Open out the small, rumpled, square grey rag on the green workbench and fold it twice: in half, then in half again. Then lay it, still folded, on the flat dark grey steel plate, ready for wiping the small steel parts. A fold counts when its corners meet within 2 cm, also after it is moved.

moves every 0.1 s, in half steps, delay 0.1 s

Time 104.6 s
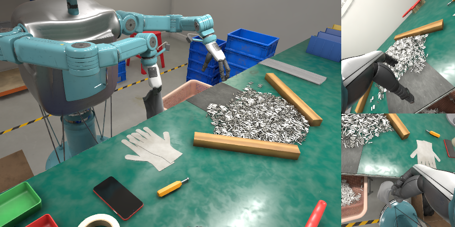C535 R494637496505587549522547414000t514538625i522548625m505549625e438580440 L558624516500600500430500572096t515512623i521394624m504394625e512593598

hold
hold
hold
hold
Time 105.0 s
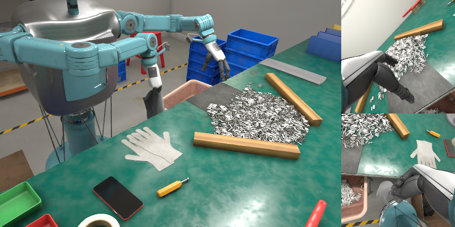C535 R494637496505587549522547414000t514538625i522548625m505549625e438580440 L558624516500600500430500572096t515512623i521394624m504394625e512593598

hold
hold
hold
hold
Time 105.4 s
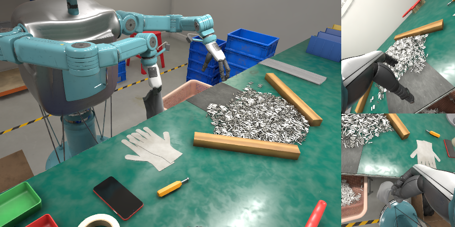C535 R494637496505587549522547414000t514538625i522548625m505549625e438580440 L558624516500600500430500572096t515512623i521394624m504394625e512593598

hold
hold
hold
hold
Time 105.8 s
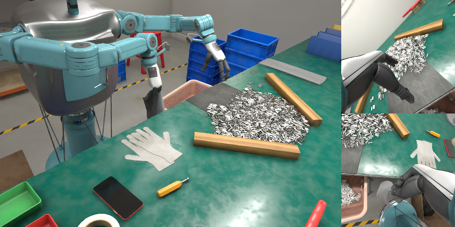C535 R494637496505587549522547414000t514538625i522548625m505549625e438580440 L558624516500600500430500572096t515512623i521394624m504394625e512593598

hold
hold
hold
hold
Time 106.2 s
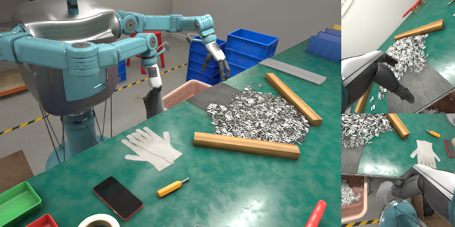C535 R494637496505587549522547414000t514538625i522548625m505549625e438580440 L558624516500600500430500572096t515512623i521394624m504394625e512593598

hold
hold
hold
hold
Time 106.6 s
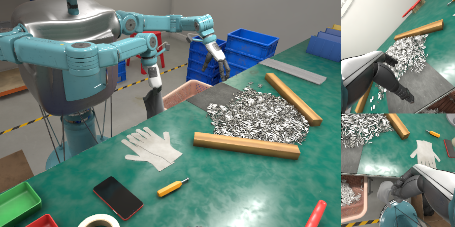C535 R494637496505587549522547414000t514538625i522548625m505549625e438580440 L558624516500600500430500572096t515512623i521394624m504394625e512593598

hold
hold
hold
R513508487500504500500
R525516473500508500500
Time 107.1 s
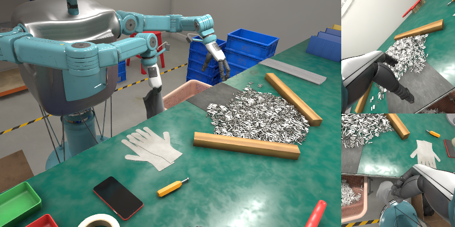C535 R495637496505587549522547414000t514538625i522548625m505549625e438580440 L558624516500600500430500572096t515512623i521394624m504394625e512593598

R537524458502512499500
R544526451501514497500e499536498
R547528447499514498500e501536504
R549526448497512499500e502522511
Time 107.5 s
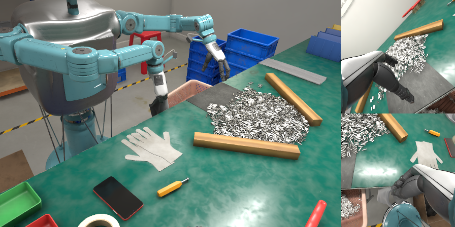C535 R504643486511587548513547413000t514538625i522548625m505549625e438586440 L558624516500600500430500572096t515512623i521394624m504394625e512593598

R551520447495504496500
R551516447492494491500
R552512448489486488500
R552510448489480483500e499514503
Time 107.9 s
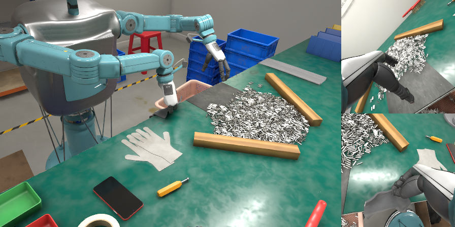C535 R515647474513589544518542411000t514538625i522548625m505549625e439588442 L558623516500600500430500572096t515512623i521394624m504394625e512593598

R553508446487476480500e498522497
R551510447487476480500
R544512454488478482500
R537514461491480482500
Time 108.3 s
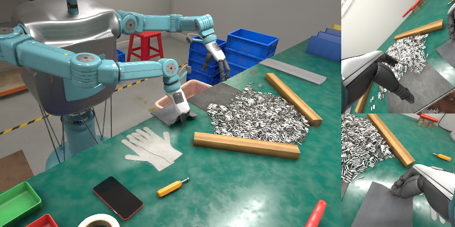C535 R526649464518590539538530413000t514538625i522548625m505549625e438591442 L558624516500600500430500572096t515512623i521394624m504394625e512593598

R531516467492484484500
R525514473493486486500m500494497
R514508486t502513495i498495497m500499498
R506504494t501501498i499507500m499508500
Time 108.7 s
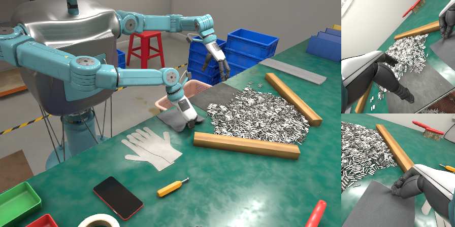C535 R531652458522590537549523416000t514538625i522549625m505549625e438593441 L558624516500600500430500572096t515512623i521394624m504394625e512593598

Rt501492499i499514500m500514500
Rt501490500i499515500m500514500
Rt501490500i499513500m500510500
Rt500496500i500505500m500504500
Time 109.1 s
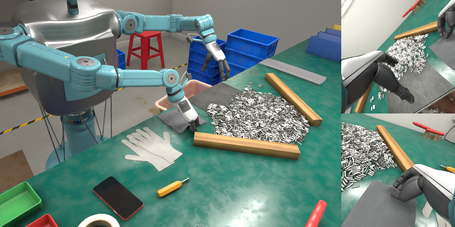C535 R531652458522590537549522416016t515531624i521562625m504563625e438594441 L558624516500600500430500572096t515512623i521394624m504394625e512593598

hold
R500496500t500498500i500501500m500502500
R498478497496496498500t500497500
R493458493491492497500m500502500
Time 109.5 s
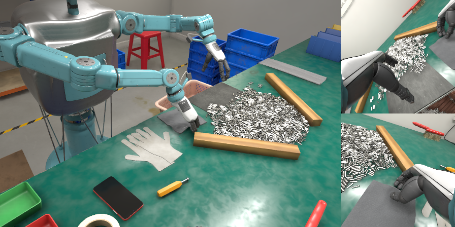C535 R531651458522590537549522416022t515528624i521566625m504566625e438593441 L558624516500600500430500572096t515512623i521394624m504394625e512593598

R484440487486490497500e487476463
R475432481483488497500e481476453
R454434468483488499500
R431444457483486504500 L496500498t500498501i500502501m500503500
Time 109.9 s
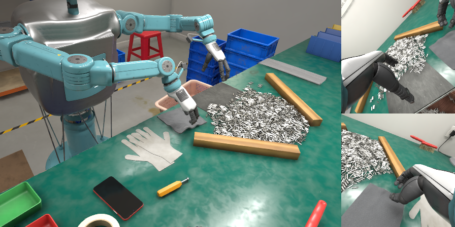C535 R527638454522593529556512418026t515526624i521567625m504567625e435588434 L558624516500600500430500572096t515512623i521394624m504394625e512593598

R414454451484486506500 L485504488t500492501i500508501m500508500
R408462449486486507500 L471508478t500489501i500511501m500512500
R406466445484488508500 L449514464499500498500t500488500i500513500m500512500e506502494
R406468445484488508500 L432520452t500488500i500511500m500512500e511522481
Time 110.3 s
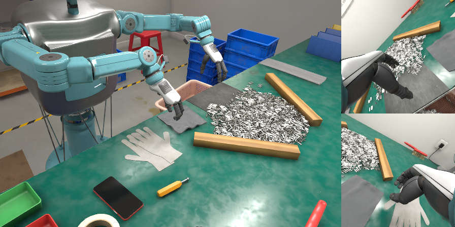C535 R506628442516597518564503423026t515526624i521567625m504567625e420579413 L552625511501600500430501572081t515501624i521406625m504405625e513592597

R404472444486488507500 L424522445497500499500t500488500i500512500m500512500e514550467
R405476441487488509500 L423522443496500498500t500486500i500512500m500512500
R406482438491492508500 L421522442t500487500i500512500m500512500
R406488435494498506500 L421522442499500498500t500489500i500512500m500512500
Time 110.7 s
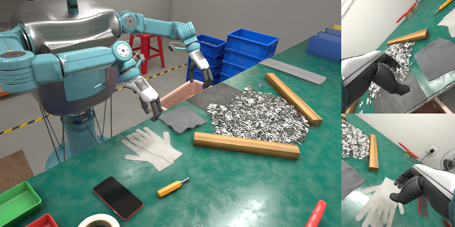C535 R489623431511599510570499428026t515526624i521567625m504567625e408574403 L537630501502600498430503571055t515488624i521419625m504417625e515601591

R407492432496500505500 L421522442499500498500t500490500i500510500m500511500
R407496432497500507500 L422524444496500498500t500493500i500505500m500505500
R408498431497500507500 L423522446t500498500i500503500m500504500
R410498430494500506500 L427522448499500498500t500498500
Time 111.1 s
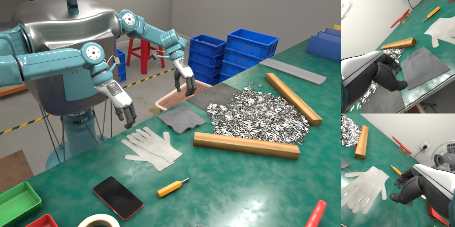C535 R469622417508599507570500428026t515526624i521567625m504567625e387573394 L521634489504600496430505571033t515477624i521429625m504429625e517615576

R410496430494500506500 L441516458t500495499i500506499m500503499
R408496431496500505500 L458512470t500499500i500501500m500501500
R409496433496500505500 L478506486t500494499i500504499m500502499
R409498433496500505500 Lt500501500i500498500m500500501
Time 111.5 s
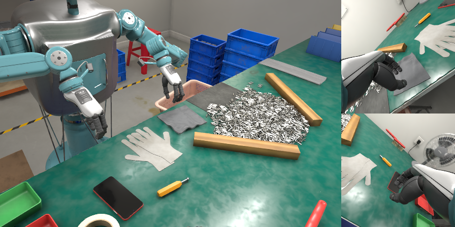C535 R447621400504600503570499428026t515526624i521567625m504567625e358575392 L509637481504600496430506571028t515475624i521433625m504431625e516624560

R411498432496500505500 L500500500
R415498434496500505500
R431498447
R452498465498500504500
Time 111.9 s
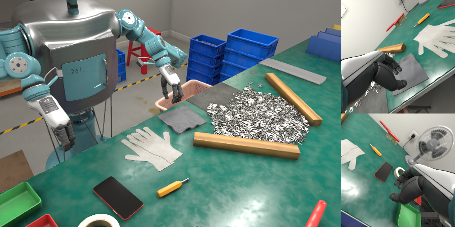C535 R430620387501600501570500429026t515526624i521567625m504567625e338578397 L509637481504600496430506571029t515475624i521431625m504431626e516624560

R475498481
hold
hold
hold
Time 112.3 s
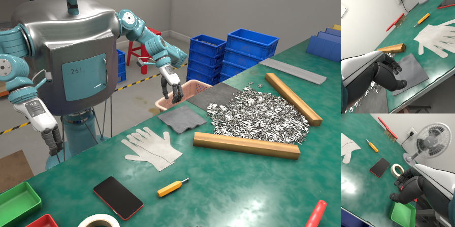C535 R426620385500600500570500429026t515526624i521567625m504567625e335578398 L509637481504600496430506571029t515475624i521431625m504431626e516624560

hold
L505514504497504499500
L509530511497510499500
L514546517500516500500
L517556518500518500500
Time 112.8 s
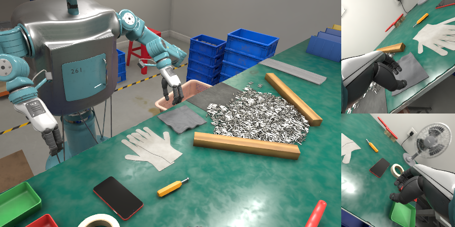C535 R427620385500600500570500429026t515526624i521567625m504567625e336578398 L511642482504600495434507575029t515475624i521431625m504431626e514624568

L513552516498512501500
L507542510497506499500
L502536503
L500530500500502500500
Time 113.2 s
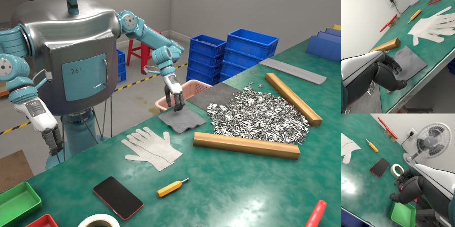C535 R427620385500600500570500429026t515526624i521567625m504567625e336578398 L513651485504600494439507579029t515475624i521431625m504431626e512623577

L500518500
hold
Lt500500501
Lm500499499
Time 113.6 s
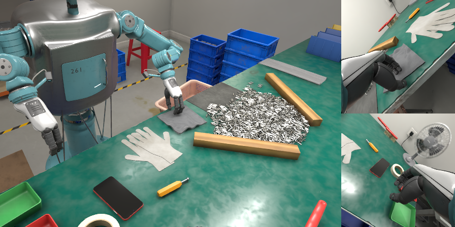C535 R426620385500600500570500429026t515526624i521567625m504567625e336578398 L513654485504600494440507580029t515475624i521431625m504431626e511623578

hold
Lt500496500i500504500m500505499
L502508499t500495500m500504500
L503508498499498498500
L503510498498498497500t500495500i500504501m500504501
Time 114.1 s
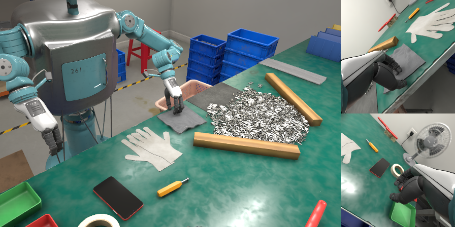C535 R426620385500600500570500429026t515526624i521567625m504567625e336578398 L513654485504600494440507580026t515475625i521435625m504434625e511623578

L503510498498500497500t500493499i500504500m500504500
L505510497496500498500i500505500m500505500
L505510497495500496500t500492500i500506500m500505500
L503510498494500494500t500493500i500505500m500505500
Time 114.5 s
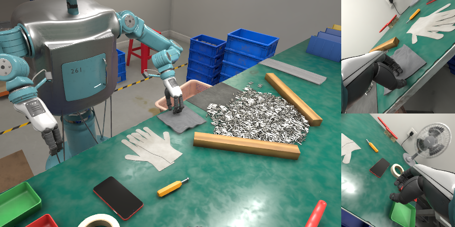C535 R426620385500600500570500429026t515526624i521567625m504567625e336578398 L513654484505599492440510580019t515473625i521439626m504439625e511623578

L503510498494500494500t500493500i500506500m500505500
L503512498493498493500t500492499i500506500m500505500
L503512498491498494500t500492499i500506500m500505500
L502512499492500496500t500492499i500507499m500505500
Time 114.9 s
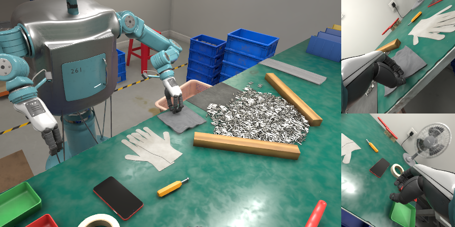C535 R426620385500600500570500429026t515526624i521567625m504567625e336578398 L514653484509599487441516579007t515467625i521445626m504445626e510624580

L502512499495500496500i500507498m500506499
Lt500493499i500506498m500506499
Lt500495500m500506500
Lt500495500
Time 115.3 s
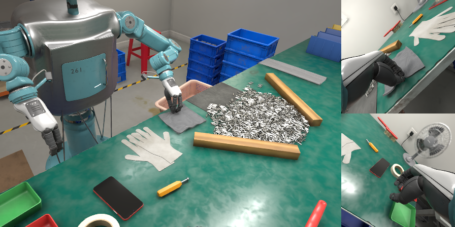C535 R426620385500600500570500429026t515526624i521567625m504567625e336578398 L514654483511598484441519579000t515462625i521451625m504449626e509624582

Lt500494500
Lt500492499
L503512501t500492499
Lt501493498i499500500m500504498
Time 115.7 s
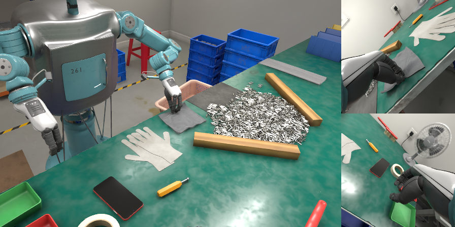C535 R426620385500600500570500429026t515526624i521567625m504567625e336578398 L514654483511598484441520579000t515460626i521451625m504450627e509624582

Lt501488496i499504499m500506497
L503508501t502482493i499508497m501508496
L507492496505498504500t502482493i499510496m501508496
L512472489509498506500
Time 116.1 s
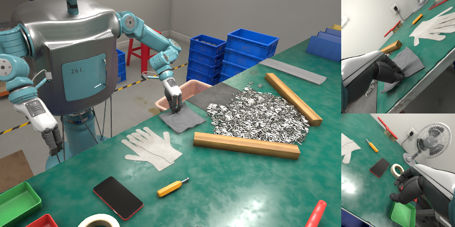C535 R426620385500600500570500429026t515526624i521567625m504567625e336578398 L514653483510598485441518579000t514457625i521450625m504452626e510624581

L517454479513500508500
L520446472518500512500
L525452466524500518500
R500502500 L529462464526500521500
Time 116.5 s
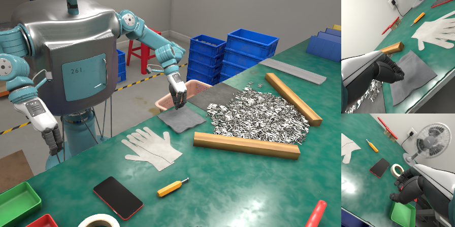C535 R427620385500600500570500429026t515526624i521567625m504567625e336578398 L518644479504600495440506580000t514456624i521450626m504454625e514623571

L525472466525500519500
L520480469523500516500t501501500i500500499m500496500
L514488481514500510500i500500499
L504496492t501499500
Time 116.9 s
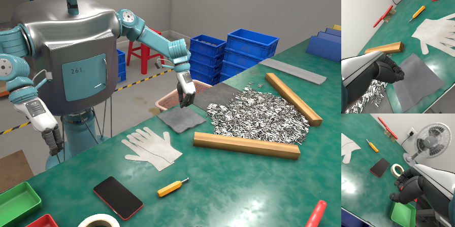C535 R427620385500600500570500429026t515526624i521567625m504567625e336578398 L522639473490599513441484579000t514457624i521449626m504452625e519620553

Lt501496499i499504499m500500499
hold
Li500504499
Lt501498499i500503499
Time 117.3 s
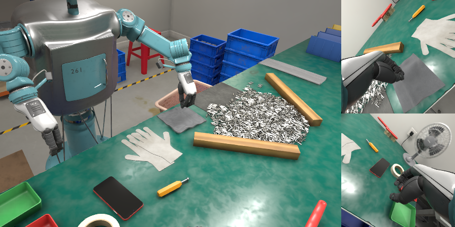C535 R427620385500600500570500429026t515526624i521567625m504567625e336578398 L522639473490599513441483579000t515457624i522448626m504450625e520619550

hold
hold
Lt500497499
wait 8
Li500502499
hold
Lt500497498
hold
hold
L496506508496500498500t500501499i500499500m500497500
L488514518494500494500t500511501i501489501m500489501
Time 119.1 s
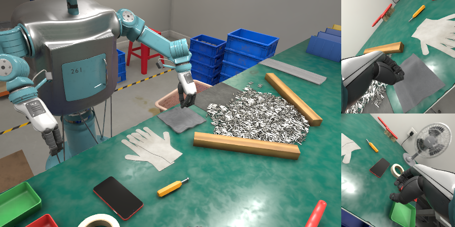C535 R427620385500600500570500429026t515526624i521567625m504567625e336578398 L522639473490599513441483579000t514457623i522448625m504451625e520619551

L482520527490500492500t500520501i500481501m500482501e493506550
L478522529489500491500t500520501i500481500m500485500
L477524530489498491500m500487500
L477524530487498492500t500506500i499495499
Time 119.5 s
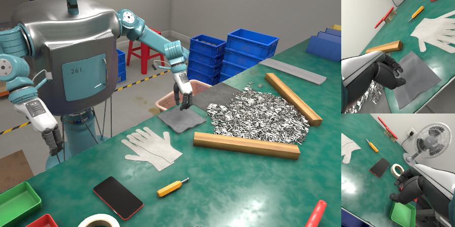C535 R427620385500600500570500429026t515526624i521567625m504567625e336578398 L519642477495600507440492579024t514473624i522433626m504436625e518621560

L477524530487500492500
L478526529489500491500t501500500
L481528522491500494500t501499500i500501500
L487530516495500496500i500501500
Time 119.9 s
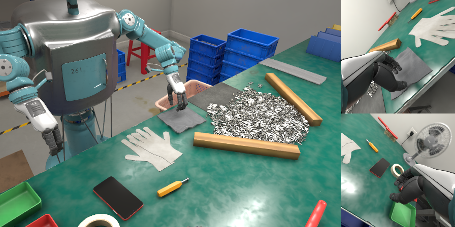C535 R427620385500600500570500429026t515526624i521567625m504567625e336578398 L514648483502600498439503579036t514479624i521428625m504429625e514622572

L494532509
L498532504
L498522501
L500510500500500500500
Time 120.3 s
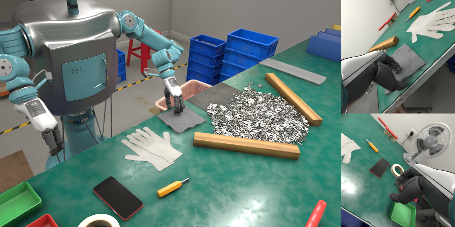C535 R426620385500600500570500429026t515526624i521567625m504567625e336578398 L513654485504600495439506579034t515478624i521429625m504428625e511623577

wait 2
Li500501500m500501500
L502510499499498498500t500496500i500505500m500505500
hold
L503512498499500498500i500505500m500505500
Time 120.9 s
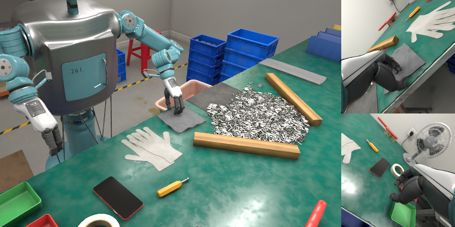C535 R426620385500600500570500429026t515526624i521567625m504567625e336578398 L513654485504600495439507579033t515479624i521431625m504431625e511623577

L503512498496500498500t501495500i500505500m500505500
L503512498496500498500i500505500m500505500
L505512497496500498500t501493500i500505500m500505500
L505514497497500495500i500505500m500505500
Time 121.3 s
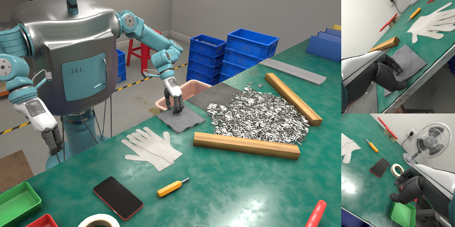C535 R426620385500600500570500429026t515526624i521567625m504567625e336578398 L513654485505600493439508579028t514479625i521436625m504436625e511623578

L505514497494500494500t501491500i500505500m500505500
L505514497493500493500i500506500m500505500
L505516497490498492500t501489499i500506500m500505500
L505518497490498492500t501487499i500506500m500505500
